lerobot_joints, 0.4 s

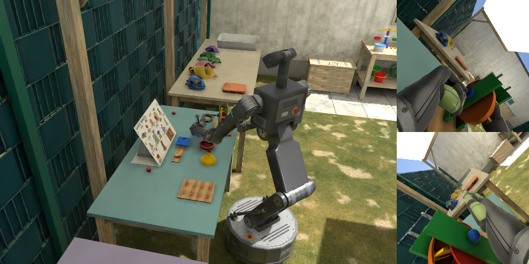R joints 31 11 -79 83 122 87 11, 527 -14 127, 93 37 2, 37 -93 -2, 30, tips 56 104 74, 26 143 97, 4 153 102, -18 145 97, -40 123 85. L joints 30 20 -30 50 -43 61 156, 533 76 111, -24 -97 4, -97 24 -6, 0, tips 21 -44 80, 17 -48 124, 6 -44 74, -10 -40 66, -23 -39 60. Torso joints 464. Base. Camera -1195 1392 1282, 71 -48 -52, -55 -84 2
{"right_j1.pos": 30.8, "right_j2.pos": 10.6, "right_j3.pos": -78.9, "right_j4.pos": 83.4, "right_j5.pos": 121.9, "right_j6.pos": 86.9, "right_j7.pos": 10.5, "right_grip.pos": 31, "right_thumb_x.pos": 55.9, "right_thumb_y.pos": 103.6, "right_thumb_z.pos": 74.0, "right_index_x.pos": 26.4, "right_index_y.pos": 143.1, "right_index_z.pos": 97.1, "right_middle_x.pos": 4.3, "right_middle_y.pos": 153.5, "right_middle_z.pos": 101.8, "right_ring_x.pos": -18.1, "right_ring_y.pos": 144.9, "right_ring_z.pos": 97.2, "right_little_x.pos": -39.7, "right_little_y.pos": 122.9, "right_little_z.pos": 85.2, "left_j1.pos": 29.9, "left_j2.pos": 20.1, "left_j3.pos": -30.2, "left_j4.pos": 50.3, "left_j5.pos": -43.2, "left_j6.pos": 61.2, "left_j7.pos": 156.1, "left_grip.pos": 0, "left_thumb_x.pos": 21.3, "left_thumb_y.pos": -43.9, "left_thumb_z.pos": 80.3, "left_index_x.pos": 17.3, "left_index_y.pos": -47.5, "left_index_z.pos": 124.4, "left_middle_x.pos": 6.0, "left_middle_y.pos": -43.6, "left_middle_z.pos": 74.4, "left_ring_x.pos": -10.3, "left_ring_y.pos": -40.3, "left_ring_z.pos": 66.4, "left_little_x.pos": -22.5, "left_little_y.pos": -38.6, "left_little_z.pos": 59.5, "t1.pos": 463.9, "forward.pos": 0.0, "left.pos": 0.0, "turn_left.pos": 0.0}

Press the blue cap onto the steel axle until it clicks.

{"right_j1.pos": 34.9, "right_j2.pos": 11.4, "right_j3.pos": -76.1, "right_j4.pos": 78.1, "right_j5.pos": 125.7, "right_j6.pos": 81.5, "right_j7.pos": 10.7, "right_grip.pos": 31, "right_thumb_x.pos": 56.4, "right_thumb_y.pos": 103.5, "right_thumb_z.pos": 74.5, "right_index_x.pos": 26.5, "right_index_y.pos": 143.2, "right_index_z.pos": 96.7, "right_middle_x.pos": 4.2, "right_middle_y.pos": 152.9, "right_middle_z.pos": 102.2, "right_ring_x.pos": -17.9, "right_ring_y.pos": 144.3, "right_ring_z.pos": 97.7, "right_little_x.pos": -40.3, "right_little_y.pos": 122.7, "right_little_z.pos": 85.3, "left_j1.pos": 29.8, "left_j2.pos": 20.2, "left_j3.pos": -30.1, "left_j4.pos": 50.5, "left_j5.pos": -43.2, "left_j6.pos": 61.2, "left_j7.pos": 156.1, "left_grip.pos": 0, "left_thumb_x.pos": 21.3, "left_thumb_y.pos": -44.0, "left_thumb_z.pos": 80.2, "left_index_x.pos": 17.3, "left_index_y.pos": -47.6, "left_index_z.pos": 124.8, "left_middle_x.pos": 5.7, "left_middle_y.pos": -43.3, "left_middle_z.pos": 73.9, "left_ring_x.pos": -9.6, "left_ring_y.pos": -40.7, "left_ring_z.pos": 67.0, "left_little_x.pos": -22.4, "left_little_y.pos": -38.6, "left_little_z.pos": 60.1, "t1.pos": 464.2, "forward.pos": 0.1, "left.pos": 0.0, "turn_left.pos": 0.0}
